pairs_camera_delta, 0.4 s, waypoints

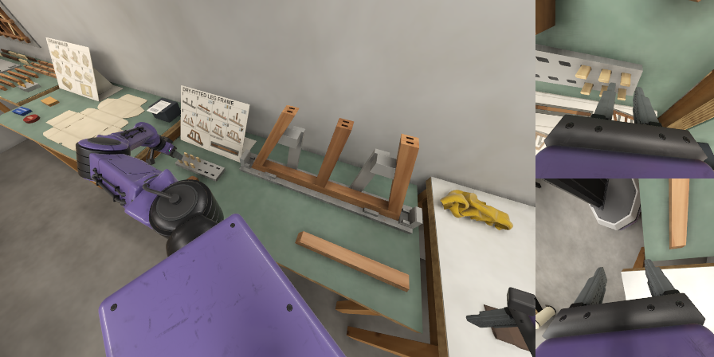R 418 317 339, -23 66 71, 38 -61 69, 68. L -464 -115 908, 14 29 95, -91 -33 24, 33. Base. Head 52 54. Camera 743, 0 -59 -81

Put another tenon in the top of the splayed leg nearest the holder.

R: position x=+0 y=+0 z=+0 rotation rx=+0.4 ry=-0.2 rz=+0.1 | L: position x=+0 y=+16 z=+22 rotation rx=+0.4 ry=+0.3 rz=-0.2 | base forward=+0 left=+0 turn_left=+0.1 | head pan=-0.4 tilt=+0.0
